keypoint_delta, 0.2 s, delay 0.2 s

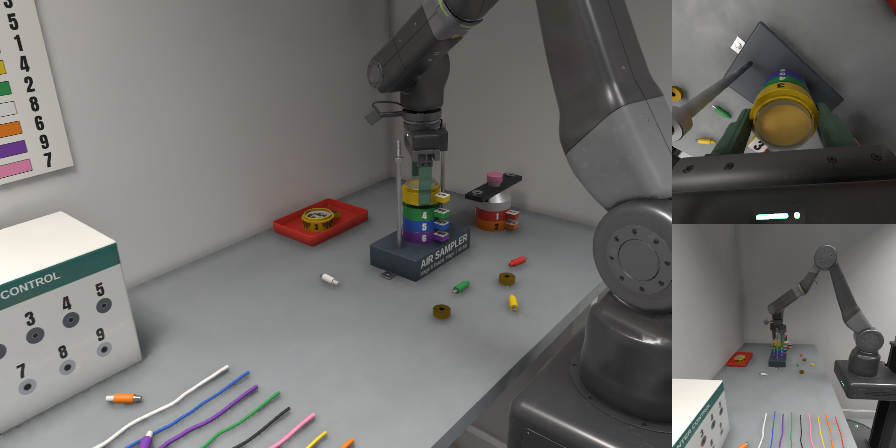R 139 384 1013, 0 100 0, -3 0 100, 71. Base. Camera 1323, -2 40 92, 100 5 0

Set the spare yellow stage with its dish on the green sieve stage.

R500509500500499485499499515 B500500500
